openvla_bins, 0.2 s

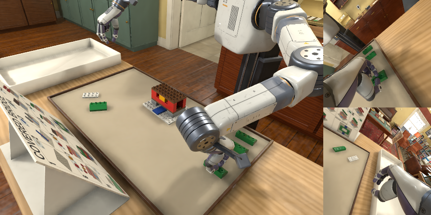R -233 -305 986, -3 80 59, -86 28 -42, 17, tips 15 30 124, 24 63 125, 7 63 125, -10 40 66, -21 39 60. L 154 169 615, -3 81 58, -73 38 -57, 0, tips 18 -35 106, 19 -55 108, 7 -44 66, -10 -40 59, -21 -40 53. Base. Camera 519, 3 -81 -59

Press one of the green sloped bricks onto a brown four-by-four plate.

128 128 128 128 128 128 46 128 128 128 128 128 128 128 128 128 128 128 128 128 128 128 128 123 125 128 128 128 0 128 128 128 128 128 128 128 128 127 128 128 128 128 128 127 128 128 128
